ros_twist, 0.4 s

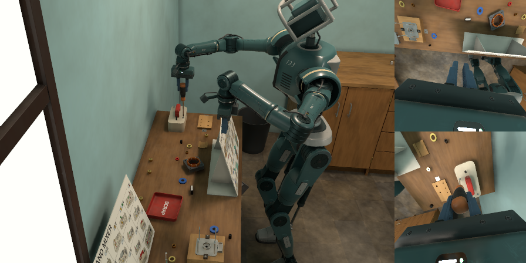R 549 -279 237, 0 -1 -100, 96 -28 0, 30. L 429 298 371, 0 0 -100, -32 -95 0, 13. Base. Camera 684 1620 1275, -9 -82 -56, -99 10 2

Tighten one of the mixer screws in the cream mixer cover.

right_twist: {linear: {x: 0.008, y: 0.003, z: 0.001}, angular: {x: 0.00, y: 0.03, z: 2.20}}
right_gripper: {position: 0.000}
left_twist: {linear: {x: 0.000, y: 0.000, z: 0.000}, angular: {x: 0.00, y: 0.00, z: 0.00}}
left_gripper: {position: 0.013}
cmd_vel: {linear: {x: 0.000, y: 0.000}, angular: {z: 0.000}}
